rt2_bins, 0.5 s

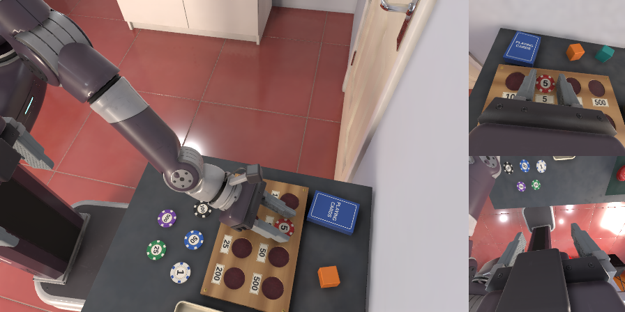R 314 -155 1100, 0 0 -100, 0 -100 0, 94. L 645 -55 830, 81 -17 -56, -20 -98 0, 42. Camera 626 -296 1466, -13 52 -85, 99 13 -7

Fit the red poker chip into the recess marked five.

0 128 128 128 128 128 128 0 127 128 139 129 128 128 86
